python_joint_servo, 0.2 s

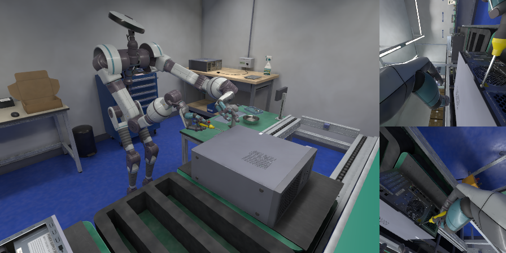R joints 40 -11 -9 110 -4 -80 172, 812 -38 1008, 96 26 -4, -3 -4 -100, 7, tips 23 38 153, 25 75 155, 9 56 79. L joints 86 19 -55 65 -80 30 80, 1011 -59 1107, 82 -31 -48, 16 93 -32, 24, tips 21 -27 153, 22 -89 155, 9 -54 93. Torso joints 494. Base. Camera 1519 -888 1496, -63 66 -41, 72 69 -1
right.servo_j([0.704, -0.190, -0.162, 1.925, -0.062, -1.405, 3.003])
right.gripper.move(0.007)
right.move_thumb(0.023, 0.038, 0.153)
right.move_index(0.025, 0.075, 0.155)
right.move_middle(0.009, 0.056, 0.079)
left.servo_j([1.500, 0.337, -0.954, 1.127, -1.389, 0.526, 1.399])
left.gripper.move(0.024)
left.move_thumb(0.021, -0.027, 0.153)
left.move_index(0.022, -0.089, 0.155)
left.move_middle(0.009, -0.054, 0.093)
torso.move(0.494)
base.move(0.000, 0.000, 0.000)

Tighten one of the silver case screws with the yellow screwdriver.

right.servo_j([0.706, -0.190, -0.161, 1.925, -0.061, -1.406, 3.003])
right.gripper.move(0.000)
right.move_thumb(0.026, 0.060, 0.146)
right.move_index(0.028, 0.054, 0.147)
left.move_thumb(0.021, -0.028, 0.153)
